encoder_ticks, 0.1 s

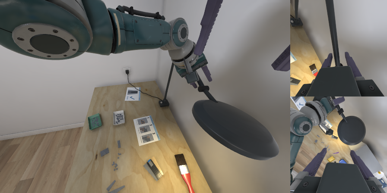R joints 94 2 -81 75 -89 100 -107, 348 17 1376, 0 0 -100, 0 -100 0, 80. L joints 53 7 -47 42 58 -40 46, 550 36 1206, 54 -45 -71, 32 -67 67, 42. Torso joints 927. Camera 169 46 1418, 61 40 -68, 55 -84 0
3114,2075,1125,2900,1038,3182,830,80,2649,2129,1508,2520,2710,1588,2569,42,927

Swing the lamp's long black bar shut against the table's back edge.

3113,2075,1125,2900,1038,3181,830,80,2640,2146,1507,2555,2703,1577,2586,42,927
